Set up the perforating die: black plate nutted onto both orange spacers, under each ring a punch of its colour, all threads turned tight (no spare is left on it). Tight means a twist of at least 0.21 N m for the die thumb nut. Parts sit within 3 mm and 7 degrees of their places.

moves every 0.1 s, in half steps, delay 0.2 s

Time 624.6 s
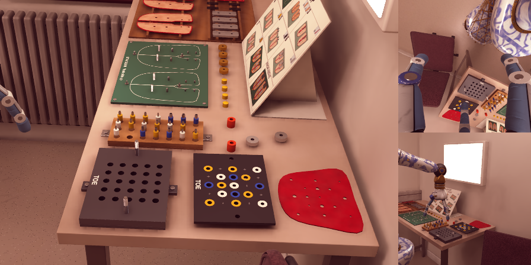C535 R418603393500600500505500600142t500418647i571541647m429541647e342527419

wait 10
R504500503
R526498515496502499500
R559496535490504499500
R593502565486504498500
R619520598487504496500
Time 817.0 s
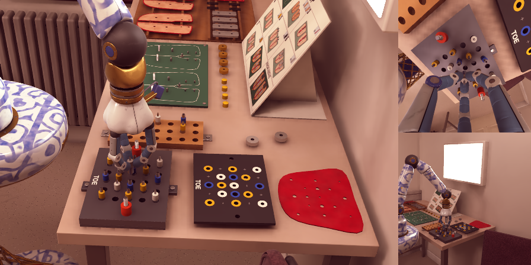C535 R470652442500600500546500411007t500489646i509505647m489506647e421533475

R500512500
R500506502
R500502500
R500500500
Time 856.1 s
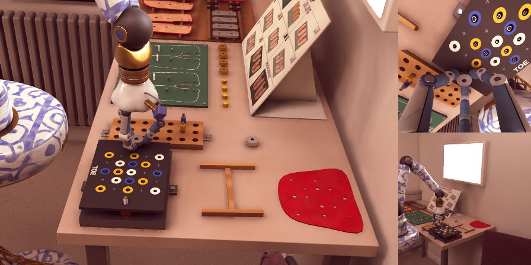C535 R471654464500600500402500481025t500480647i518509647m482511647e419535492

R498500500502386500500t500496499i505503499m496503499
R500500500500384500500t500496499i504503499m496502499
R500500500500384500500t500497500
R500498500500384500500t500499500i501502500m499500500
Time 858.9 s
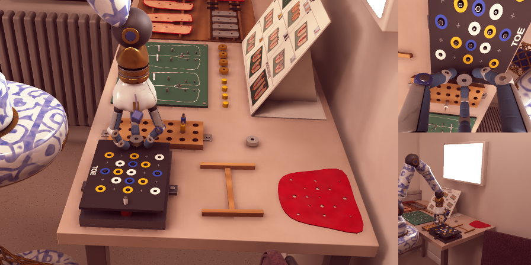C535 R471654464500600500406500533036t500474646i522513646m478513647e416531464

R498500500500504500500t500502500i498499500m502499500
R500500500500510500500t500505500i496498500m504498500
R500500500500522500500
R500500498500536500500t500505500i496498500m504497500e502500512
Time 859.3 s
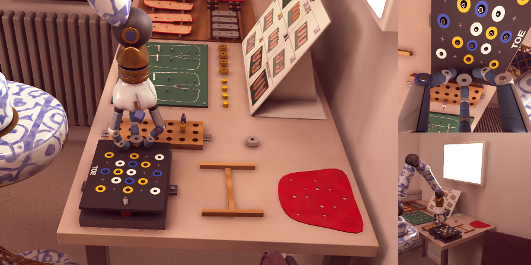C535 R471654464500600500405500532036t500474646i522513646m478513647e416531464

R500500498500556500500t500505500i496498500m504497500
R500500500500576500500t500505500m500499500
R500500500500590500500t500501500i500499500m501499500
R500500500500598500500t500504498i495497498m506495497
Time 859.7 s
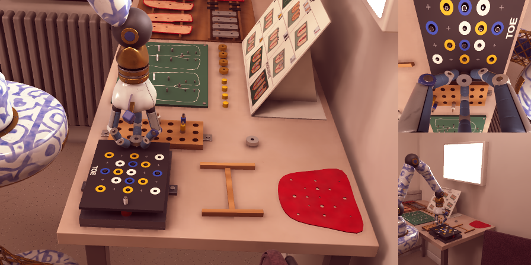C535 R471654464500600500417500556026t500479647i518511646m481511647e416531466

R500500500500602500500t500508496i490494495m512492494
R500500500500604500500t500511495i486493493m515489492
R500500500500604500500i486493493m514490492
R500500500500604500500
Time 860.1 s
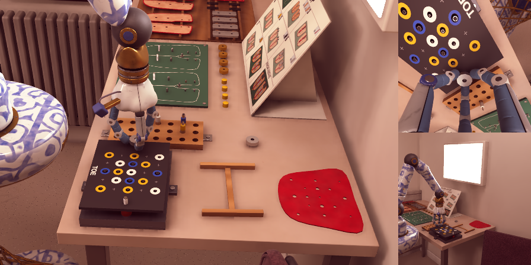C535 R471654464500600500474500597025t500480647i518510646m482512647e416531469

R500498498500604502500
R500498498500604502500
R500500498500604500500
R500500498500604500500m512489493
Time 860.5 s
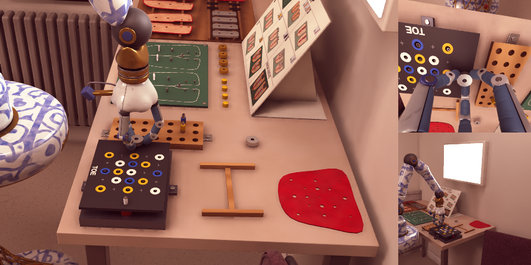C535 R471654464500600500549500587023t500481646i517510646m483512646e416531471

R500498498500604500500
R500498498500606500500
R498500498500604500500
R498500498500604500500
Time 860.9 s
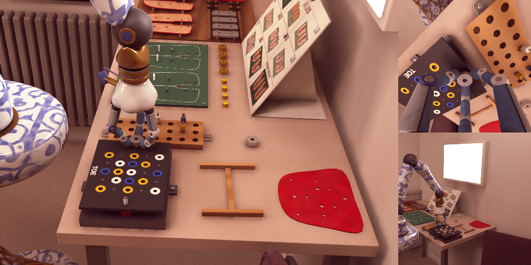C535 R471654464500600500596500528023t500481646i517510646m484512646e417531474

R498500498500604502500
R498500498500604502500i486494493m511488493
R498500498500606500500e503502522
R498500498500604500500
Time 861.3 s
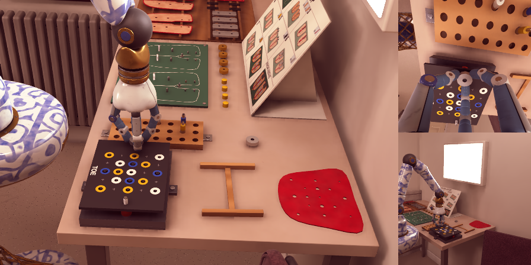C535 R471654465500600500589500453023t500481646i518509646m484511646e417532476

R498500498500604500500
R498500498500604502500
R498500500498604502500
R498500500498604502500
